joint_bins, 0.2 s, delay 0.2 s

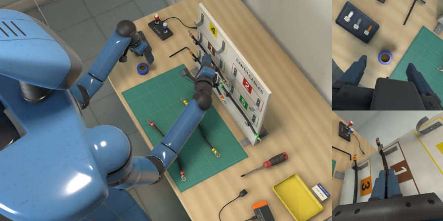R joints -16 20 82 54 -36 57, 695 66 980, 71 69 -16, 35 -14 92, 8. L joints 12 14 105 2 -103 1, 552 307 877, 27 3 -96, 20 -98 3, 94. Torso joints 651. Base. Camera -117 -750 2544, 30 40 -86, 78 -62 -2

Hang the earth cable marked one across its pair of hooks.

128 128 128 128 128 128 54 128 128 128 128 128 128 255 128 128 128 128
